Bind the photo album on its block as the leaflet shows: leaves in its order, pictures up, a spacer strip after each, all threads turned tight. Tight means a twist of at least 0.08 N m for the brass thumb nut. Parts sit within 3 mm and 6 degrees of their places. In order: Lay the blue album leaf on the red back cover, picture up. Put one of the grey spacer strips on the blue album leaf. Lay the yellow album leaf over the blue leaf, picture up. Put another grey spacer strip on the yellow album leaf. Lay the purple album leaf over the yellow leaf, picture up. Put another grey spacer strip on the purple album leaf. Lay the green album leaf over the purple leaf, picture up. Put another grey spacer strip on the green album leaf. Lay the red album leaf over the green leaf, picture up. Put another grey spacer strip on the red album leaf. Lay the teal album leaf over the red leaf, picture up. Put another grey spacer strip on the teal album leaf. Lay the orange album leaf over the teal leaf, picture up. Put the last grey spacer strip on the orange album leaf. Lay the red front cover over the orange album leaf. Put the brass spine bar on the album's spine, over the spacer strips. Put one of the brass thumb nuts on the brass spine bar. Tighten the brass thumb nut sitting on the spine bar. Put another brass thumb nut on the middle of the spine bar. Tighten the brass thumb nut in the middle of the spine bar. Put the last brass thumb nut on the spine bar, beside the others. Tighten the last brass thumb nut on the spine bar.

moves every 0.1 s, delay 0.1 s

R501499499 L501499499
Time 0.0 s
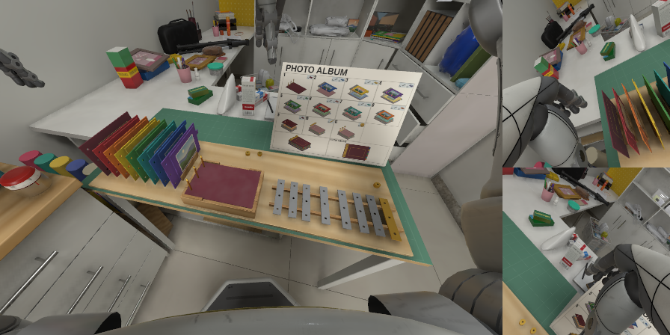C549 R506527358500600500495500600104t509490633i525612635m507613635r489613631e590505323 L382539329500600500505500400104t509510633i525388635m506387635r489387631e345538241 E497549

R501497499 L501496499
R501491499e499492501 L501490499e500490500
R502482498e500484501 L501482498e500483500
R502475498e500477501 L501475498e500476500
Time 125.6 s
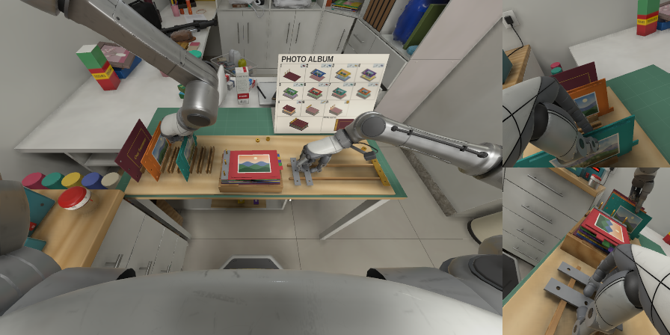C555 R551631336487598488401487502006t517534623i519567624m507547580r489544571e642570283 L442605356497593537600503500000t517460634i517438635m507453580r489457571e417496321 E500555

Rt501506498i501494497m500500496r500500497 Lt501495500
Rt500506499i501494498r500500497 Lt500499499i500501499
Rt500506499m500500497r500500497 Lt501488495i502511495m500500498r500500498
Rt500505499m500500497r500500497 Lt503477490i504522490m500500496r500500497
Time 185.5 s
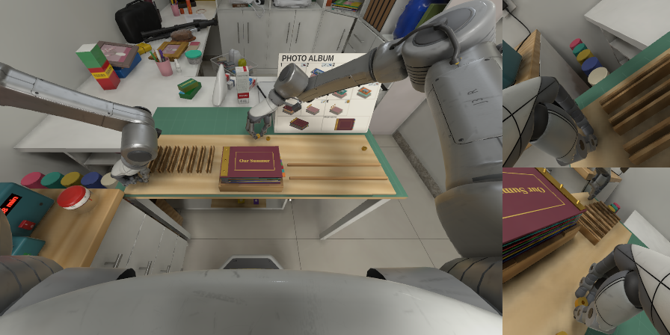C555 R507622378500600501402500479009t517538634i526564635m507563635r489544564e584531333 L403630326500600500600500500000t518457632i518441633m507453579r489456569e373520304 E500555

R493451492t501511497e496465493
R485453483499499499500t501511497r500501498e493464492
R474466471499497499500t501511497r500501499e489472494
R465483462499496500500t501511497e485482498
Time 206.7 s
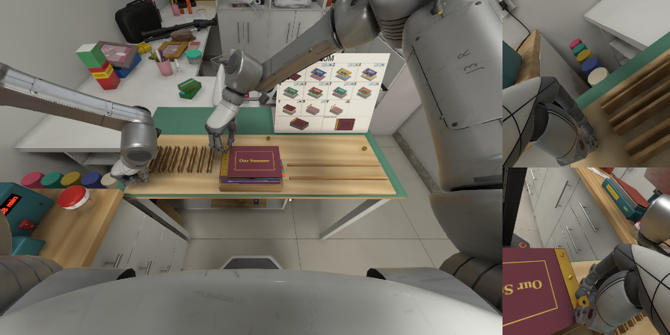C555 R478608346502600500421501439008t517538634i525563635m506561634r489544567e560513332 L403630326500600500600500500000t517458633i518439634m507453579r489456569e373520304 E500555

R500499498501563502500t501516495r500501497
R500498498501563501500t501516495r500501497
R499498498500562500500t501516495r500501497 L500505498
R499498498501562500500t501516494r500501498
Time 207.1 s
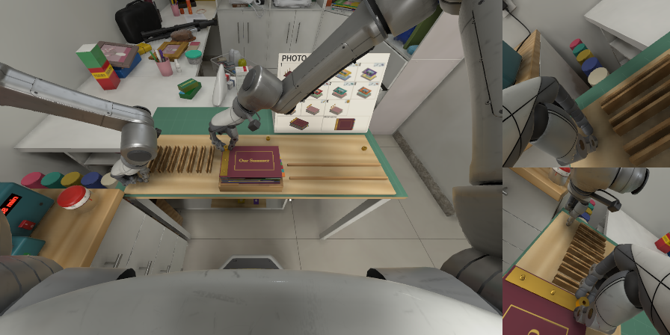C555 R478608346501600499403501524008t516538634i525562635m506562635r489545563e566501326 L402630326500600500600500500000t517458633i518439634m507453579r489456569e373520304 E500555

R499498499502562500500t501516494r500501498
R499498499502563499500t501517494r500502499e446487489
R499498499502563499500t501516494e447497492
R500499498501558498500t501517495i499494498
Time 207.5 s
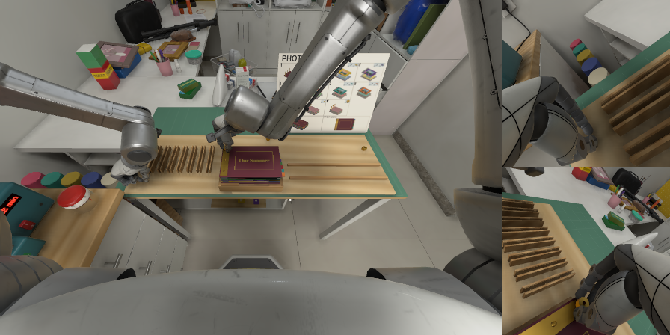C555 R478608346499600499457501590008t516537634i525562635m506561635r489546560e549492322 L403630327500600501600500500000t517458633i518439634m507453579r489456569e373520305 E500555

R500499498501538498500t500517494
Rt500516494i499493497 L500504499
R500499499501503499500t500515495i499492497m500494497 L501504499
Rt500514495
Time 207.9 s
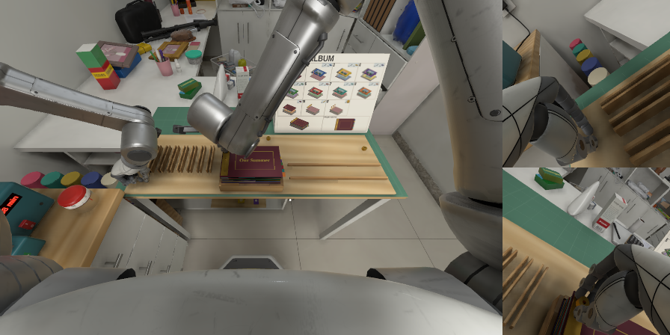C555 R478608346500600499511501599008t517539634i526563635m506562635r489547560e536491319 L403630327500600500600500500000t517458633i518440634m507453579r489456569e374520305 E500555

Rt500511497i499494498m500495498
R500498500500499500500t500504499i499498500m500498500
R500498500500497500500t500499500i500501500m500501500
R500499499500495500500
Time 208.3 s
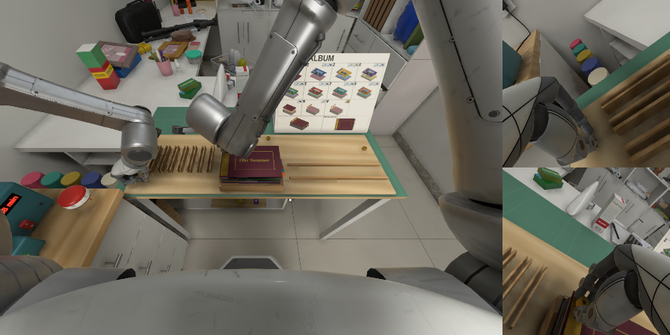C555 R478608346500600500511500599009t516538634i526563635m506562635r489547560e535491318 L403630327500600500600500500000t517458633i518439634m507453579r489456569e373520305 E500555

R500499499500491500500i500501499m500501499
R500499500500478500500t500500499i500501500m500501500e522503507
R501499500500464500500t500498500i500503500m500503500
R501500500500451501500t500497500m500503500e553512515
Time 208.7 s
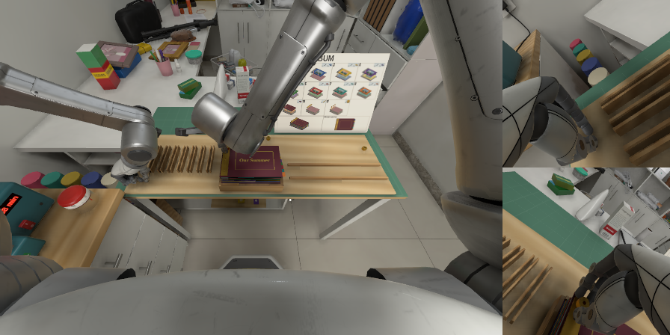C555 R478608346501600500495500600012t516536634i526564635m506564635r489547560e539491320 L403630327500600500600500500000t517458633i518439634m507453579r489456569e373520305 E500555

R502500500499443501500m500503500
R503500500499439501500m500501500
R503500500499437501500
R502500500499437501500i499501500m500501500r500498505
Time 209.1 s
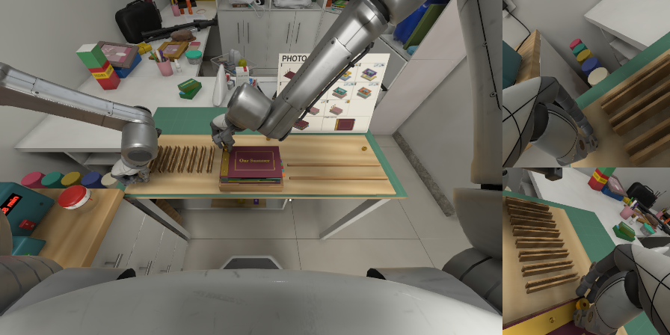C555 R477608346501600500427501569018t516534634i526567635m506568635r489547560e560497325 L403630327500600500600500500000t517458633i518439634m507453579r489456569e373521305 E500555

R501499500499437501500r500497507
R501499501499437501500t500499500r500497507e495523511
R501500501498438501500m501500500r500499506
R501500501498438500500
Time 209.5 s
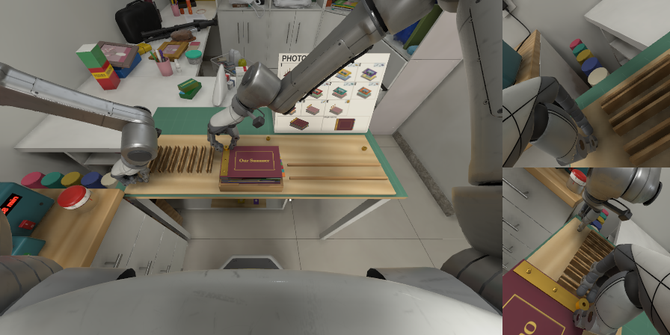C555 R478608346500600502401501486019t516533634i525568635m506569635r489544567e565503328 L403630327500600500600500500000t517458633i518439634m507453579r489456569e373520305 E500555

R500499500498438499500r500500503
R499499500499437499500
R499499500499437499500e443524503
R499500499499438499500
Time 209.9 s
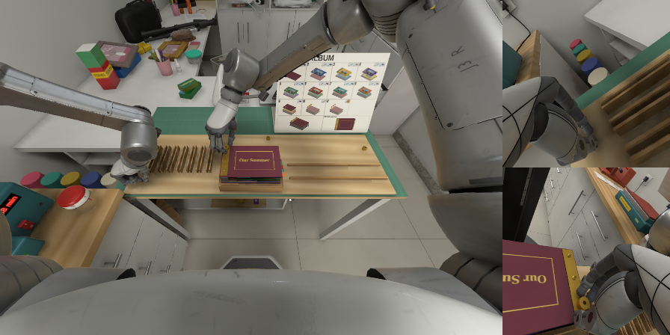C555 R478607346499600501448501415019t516533634i525568635m507568635r489544571e551513332 L403630326500600500600500500000t517458633i518439634m507453579r489456569e373520304 E500555

R498499499499442499500e452527499
R498499499500463498500
R500500499500485498500
hold
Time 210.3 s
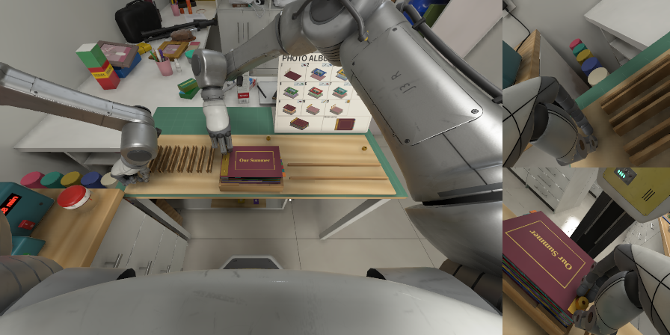C555 R478607347499600500521500402019t516533634i525568635m507568635r489544571e535521332 L403630326500600500600500500000t517458633i518439634m507453579r489456569e374520304 E500555

hold
R500499499500501500500i500499500m500499500
R500499499500503500500t501504500i500496500m500495500
R500499500500505500500
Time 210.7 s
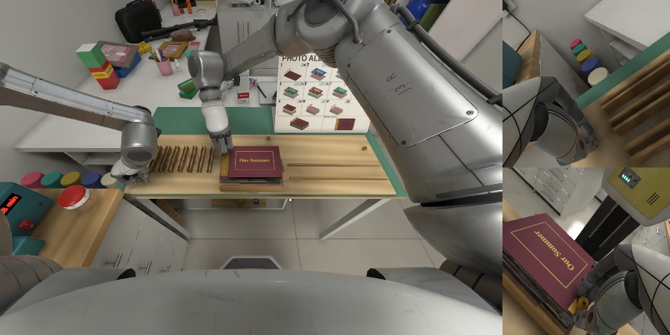C555 R478608346500600500523500403019t516533634i525568635m507568635r489544571e533522332 L403630326500600500600500500000t517458633i518439634m507453579r489456569e373520304 E500555

R500499500500509500500i500496500m500495500
R501500499500521500500t500503500i500496500m500499500
R501500499501535500500t500499500i500499500
R502500500501549501500t500506499i500498499m499497499r500500499
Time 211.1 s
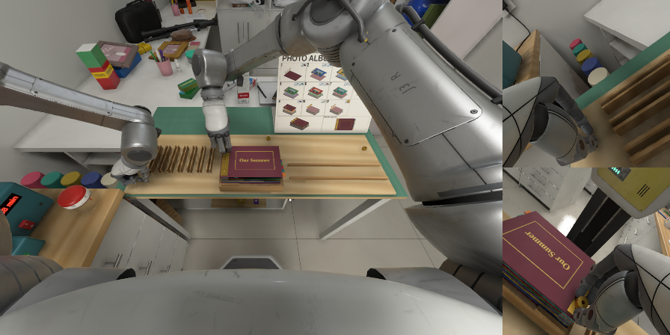C555 R478608346501600500507500400012t516536634i526564636m507564636r489544571e537521332 L403630326500600500600500500000t517458633i518439634m507453579r489456569e374520304 E500555

R502499500500558501500t501512496i499496498m499494497r500500497
R501499499500562501500t501516494i498492497m499492496
R501498499500563501500t501514495r500500497
R501498498501563502500t501514495i498492497m500493497r500500497
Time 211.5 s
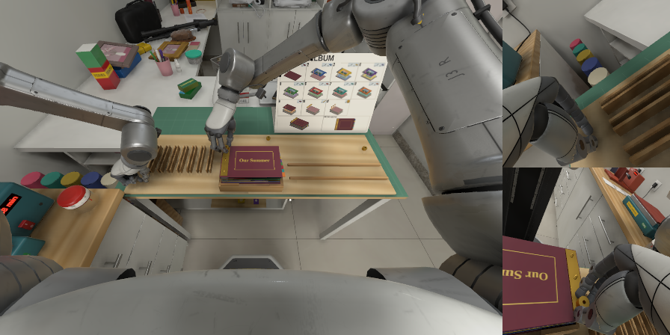C555 R478608346502600500436501423009t517538633i526564635m506562634r489544569e556516333 L403630326500600500600500500000t517458633i518439634m507453579r489456569e373520304 E500555

R500498498501563502500t501515496r500500497
R500497498501563502500t501515496i499492498m500494498r500500497
R500497498501563501500t501515495i499493498r500501497
R499498498501563501500t501516495r500501497
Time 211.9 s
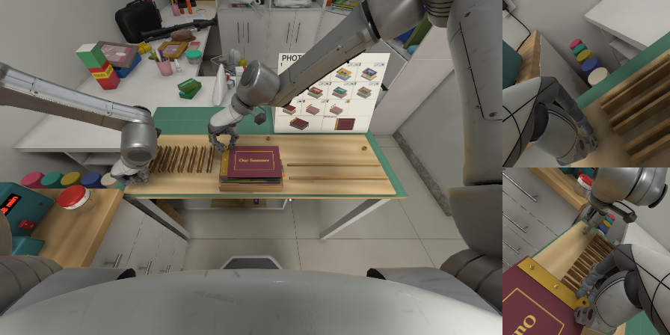C555 R478608346501600499400501501009t516537634i525563635m507561634r489544565e568505328 L403630326500600500600500500000t517458633i518439634m507453579r489456569e373520304 E500555

R499498498501562500500t501515494r500501497
R499498499501562500500t501516494e447475485
R498498499502563499500t500516494r500501498e450489491
R499498499502563499500t500516495
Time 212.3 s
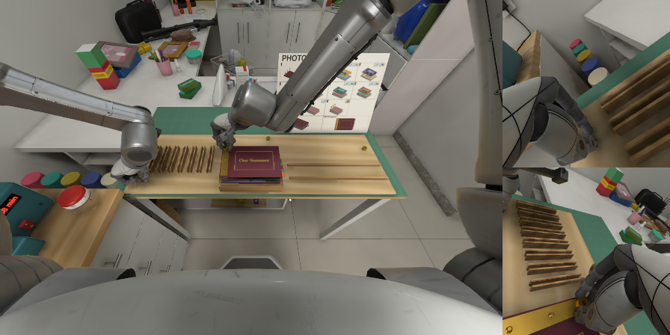C555 R478608346499600498438501578009t516537634i525562635m506561635r489545562e553492322 L403630326500600500600500500000t517458633i518439634m507453579r489456569e373520305 E500555

R500498498501559498500t500517494i499495498r500502499
R500498498501538498500t500516494
Rt500516495
R500498499t500514495i499493498m500493497 L501505499
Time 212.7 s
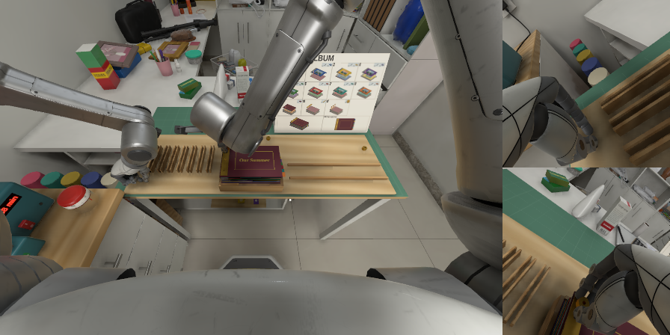C555 R478608346499600499509501600008t517538633i525563635m506562635r489547560e535490318 L403630327500600500600500500000t517458633i518439634m507453579r489456569e374520305 E500555

R500498499501500499500t500514495
Rt499514495 L500504498
Rt499514495
Rt499511497i499494498m500494498
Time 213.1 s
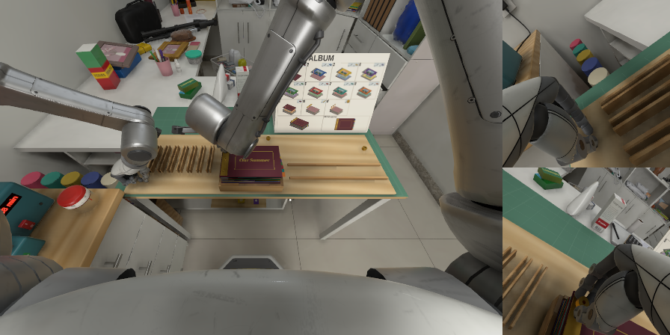C555 R478608346500600500511500599008t517538633i526563635m507562635r489547560e533490317 L403630326500600500600500500000t517458633i518439634m507453579r489456569e373520304 E500555

R500498499500499500500t500504499i500498499m500498499
R500499500500498500500t500499500i500501500m500501500
R500499500500495501500
R500499499500490501500i500501500m500501500e509500503
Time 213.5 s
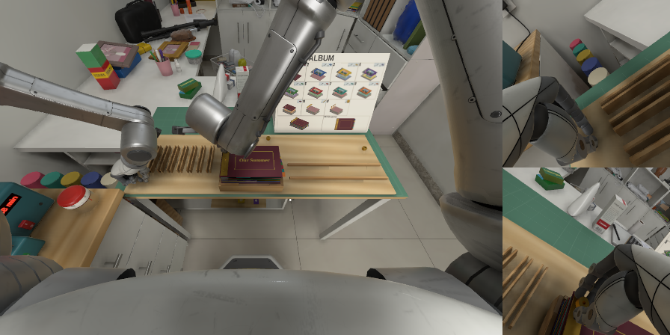C555 R478608346501600500509500600011t516536634i526564635m507563636r489547560e533490317 L403630326500600500600500500000t517458633i518439634m507453579r489456569e373520304 E500555

R501499499500478500500t500500499i500502500m500501500
R501499499500465500500t500498499i500504500m500503499
R501499500499452500500t500497499m500503499e555514517 L501505499
R501500500499443501500t500498500m500503499e562518516
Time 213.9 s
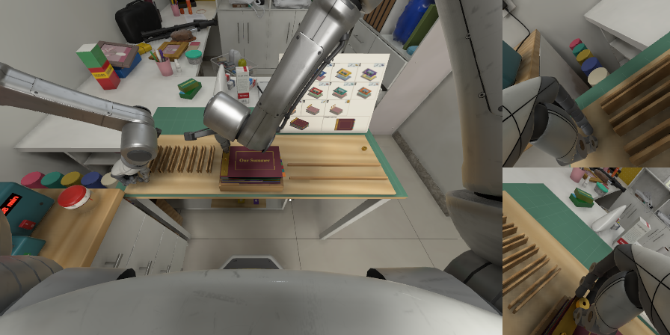C555 R478608346501600500472500596015t516535633i526566635m507566635r489547560e542491320 L403630327500600501600500500000t517458633i518439634m507453579r489456569e373520305 E500555

R502500500499438501500i500501500m500502500r500499501 L500504499
R503500500499437501500t500500501r500499502
R503500501499438501500r500498505 L500504498
R502500501499438501500t500500501r500498507
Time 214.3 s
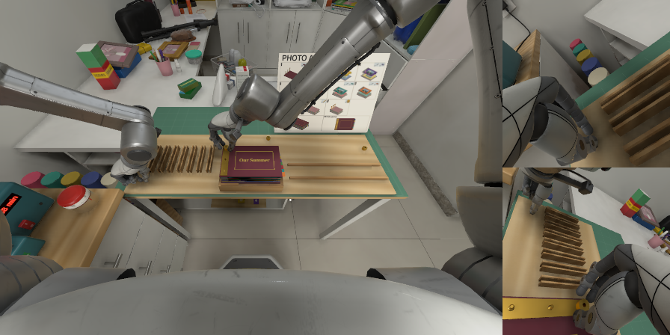C555 R477607346501600501409501541018t516534633i526568635m507568635r489546562e563497325 L403630327500600500600500500000t517458633i518439634m507453579r489456569e373520304 E500555

R501500501498437501500t500499500r500498506e499526513
R500499500498437501500t500499500r500499505
R501500501498438500500r500499503
R500500500499438500500r500500503
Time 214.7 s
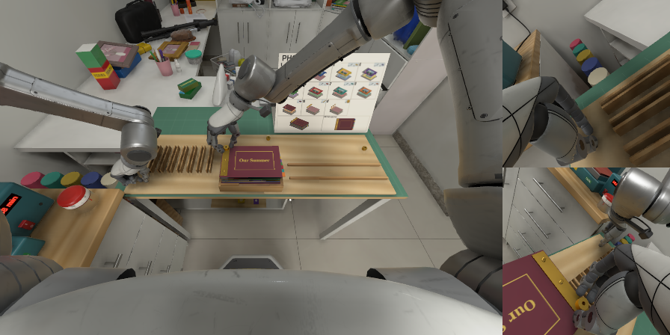C555 R478608346500600501411501455019t516533634i526568635m507568635r489544569e564506329 L403630326500600500600500500000t517458633i518439634m507453579r489456569e373520304 E500555

R499499500499438499500 L500505499
R499499500499438499500r500500501
R498499499499438499500e440522499 L500504499
R498500499499441498500e448522496
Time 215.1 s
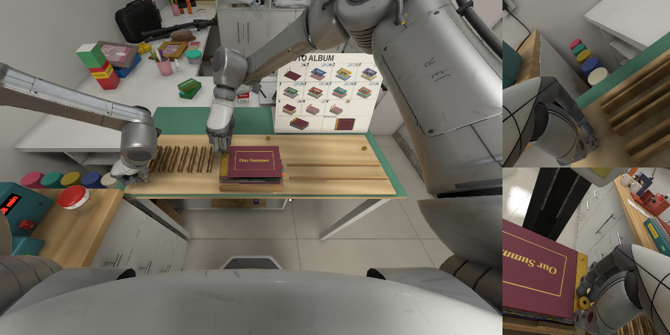C555 R478608347499600501478500402019t516533634i526568635m507568635r489544571e547517333 L403630326500600500600500500000t517458633i518439634m507453579r489456569e373520304 E500555

R498499499500462498500
R499499499500485498500
hold
hold
